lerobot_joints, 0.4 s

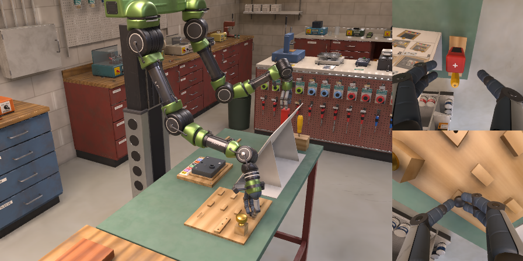R joints 5 20 64 -31 -55 -127, 627 -314 895, 0 0 -100, -70 72 0, 13, tips 0 -14 144, 12 15 146, -12 17 146. L joints 21 18 103 -37 -100 -124, 528 460 1113, 3 1 -100, 1 100 1, 76, tips 0 47 145, 12 -46 146, -12 -46 146. Torso joints 796. Base. Camera 1054 -1485 1760, -46 80 -38, 87 49 -3
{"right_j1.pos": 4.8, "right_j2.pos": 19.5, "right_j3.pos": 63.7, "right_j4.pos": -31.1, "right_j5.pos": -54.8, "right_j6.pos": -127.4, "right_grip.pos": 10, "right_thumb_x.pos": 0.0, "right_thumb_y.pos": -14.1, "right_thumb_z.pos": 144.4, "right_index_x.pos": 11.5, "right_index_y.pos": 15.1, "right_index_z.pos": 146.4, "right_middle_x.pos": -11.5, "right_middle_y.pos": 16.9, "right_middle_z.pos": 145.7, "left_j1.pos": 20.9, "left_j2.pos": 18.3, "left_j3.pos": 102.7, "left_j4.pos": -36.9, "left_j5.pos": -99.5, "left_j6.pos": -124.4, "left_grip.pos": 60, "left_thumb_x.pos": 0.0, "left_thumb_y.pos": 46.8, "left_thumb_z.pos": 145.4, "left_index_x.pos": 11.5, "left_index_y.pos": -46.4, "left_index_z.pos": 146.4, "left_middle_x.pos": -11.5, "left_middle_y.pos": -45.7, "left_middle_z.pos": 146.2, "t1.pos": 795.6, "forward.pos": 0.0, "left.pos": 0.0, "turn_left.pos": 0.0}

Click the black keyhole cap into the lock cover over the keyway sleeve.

{"right_j1.pos": 4.9, "right_j2.pos": 19.3, "right_j3.pos": 64.8, "right_j4.pos": -30.8, "right_j5.pos": -55.6, "right_j6.pos": -128.0, "right_grip.pos": 0, "right_thumb_x.pos": 0.0, "right_thumb_y.pos": -10.1, "right_thumb_z.pos": 143.4, "right_index_x.pos": 11.5, "right_index_y.pos": 9.2, "right_index_z.pos": 144.5, "right_middle_x.pos": -11.5, "right_middle_y.pos": 14.0, "right_middle_z.pos": 145.6, "left_j1.pos": 20.9, "left_j2.pos": 18.3, "left_j3.pos": 102.7, "left_j4.pos": -36.9, "left_j5.pos": -99.5, "left_j6.pos": -124.4, "left_grip.pos": 60, "left_thumb_x.pos": 0.0, "left_thumb_y.pos": 47.0, "left_thumb_z.pos": 145.4, "left_index_x.pos": 11.5, "left_index_y.pos": -46.3, "left_index_z.pos": 146.4, "left_middle_x.pos": -11.5, "left_middle_y.pos": -46.5, "left_middle_z.pos": 146.1, "t1.pos": 795.6, "forward.pos": 0.0, "left.pos": 0.0, "turn_left.pos": 0.0}
